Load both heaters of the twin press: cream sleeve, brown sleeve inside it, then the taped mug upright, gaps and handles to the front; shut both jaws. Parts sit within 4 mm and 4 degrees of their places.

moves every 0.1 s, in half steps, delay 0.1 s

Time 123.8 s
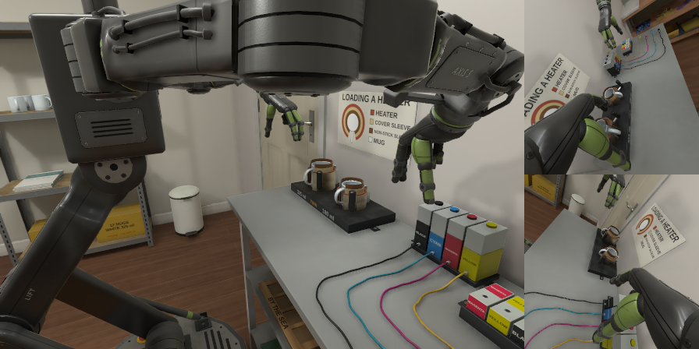C519 R564552372499600499501501600093t515492624i523598627m506602626r490540566l479539559e504493310 L512544470499600499422500563096t515510624i524397625m506396626r490460566l479461560e439502537

hold
hold
hold
hold
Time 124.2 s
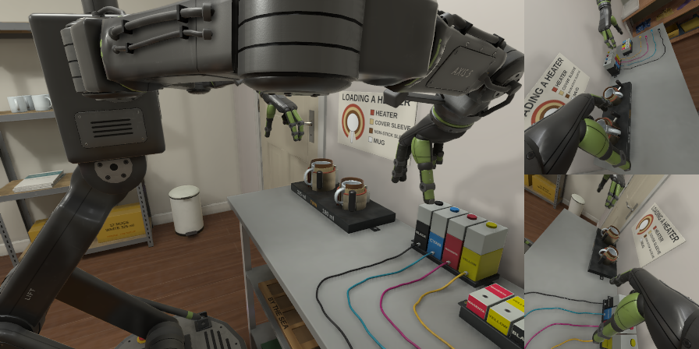C519 R564552372499600499501501600093t515492624i523598627m506602626r490540566l479539559e504493310 L512544470499600499422500563096t515510624i524397625m506396626r490460566l479461560e439502537

done
